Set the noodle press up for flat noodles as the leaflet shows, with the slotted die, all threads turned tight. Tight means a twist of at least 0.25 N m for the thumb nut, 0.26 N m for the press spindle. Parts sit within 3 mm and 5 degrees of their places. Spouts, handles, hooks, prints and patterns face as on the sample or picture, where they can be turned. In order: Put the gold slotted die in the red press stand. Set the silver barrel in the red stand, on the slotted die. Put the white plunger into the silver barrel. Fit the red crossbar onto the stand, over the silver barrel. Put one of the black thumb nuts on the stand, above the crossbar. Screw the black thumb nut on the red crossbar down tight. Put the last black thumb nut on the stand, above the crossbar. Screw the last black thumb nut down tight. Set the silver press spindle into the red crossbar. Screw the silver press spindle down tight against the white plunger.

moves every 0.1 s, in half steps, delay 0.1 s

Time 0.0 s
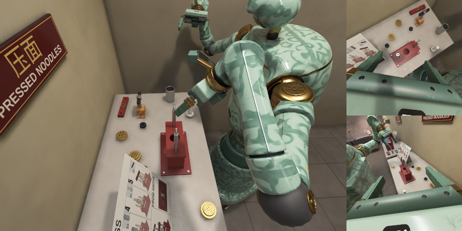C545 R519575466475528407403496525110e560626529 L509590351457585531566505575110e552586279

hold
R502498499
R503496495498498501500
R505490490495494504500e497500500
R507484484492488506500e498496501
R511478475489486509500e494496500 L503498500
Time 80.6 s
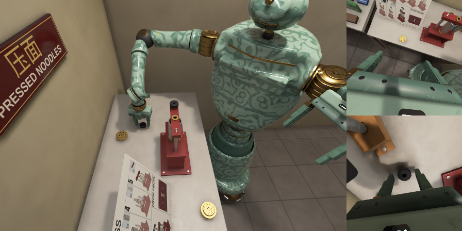C545 R455678406499600500599501486057e463586468 L579590314449585487484505599110e662586301

R500504500
hold
R500498500500500500473
hold
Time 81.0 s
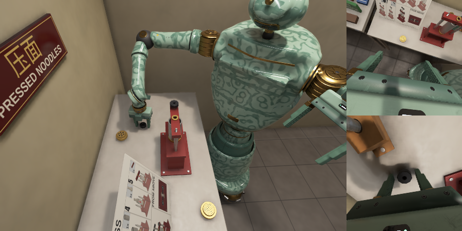C545 R455680406499600500599501486057e463587467 L579590314449585487484505599110e662586301

hold
hold
hold
R501498502500500500493
R501500502500500500504
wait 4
R502472496500498500500e502498512
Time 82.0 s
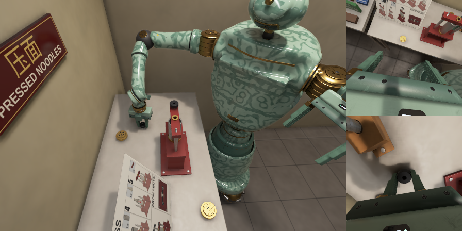C545 R455680406499600500599501486036e463587467 L579590314449585487484505599110e662586301

R506444492498492501500e504492520
R513426481494470505500
R520420470491446511500
R521428466490432516500
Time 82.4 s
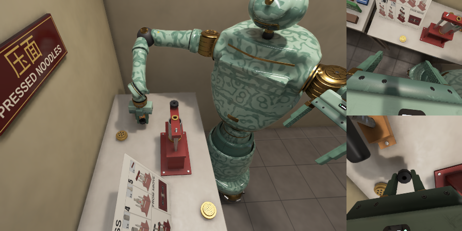C545 R457667403496600496600504501036e464585471 L578590314449585487484505599110e662586300

R520440468491426518500
R518444469494426518500
R518444469496426519500
R523446468497426521500e500482500
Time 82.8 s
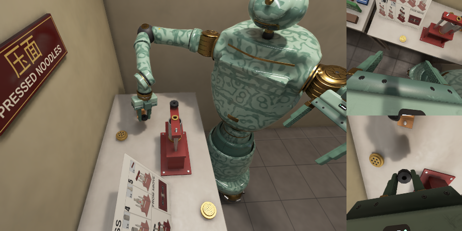C545 R461654396487598486583518553036e464582473 L578590314449585487484505599110e662586300

R523446468500424521500e499480493
R523444468502424521500e498480486
R521446469505426522500e497480481
R523446468508426522500
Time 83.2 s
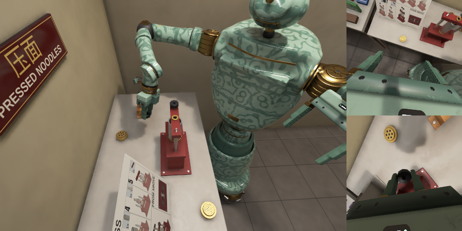C545 R466642389481596478537527589036e464578471 L579590314449585487484505599110e662586301

R523446468510426521500
R527446467511426519500
R527448467514426520500
R528450466517426517500
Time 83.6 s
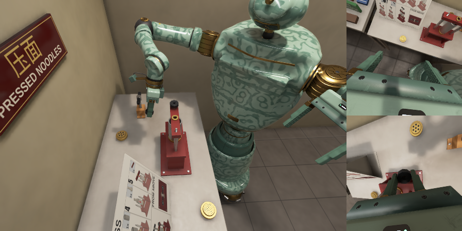C545 R472630381479595475480521596036e464573465 L579590314449585487484506599110e662586301

R528452466519426516500
R530454464519426513500e504468452 Le500500500
R533456464519426510500
R534458463521424509500
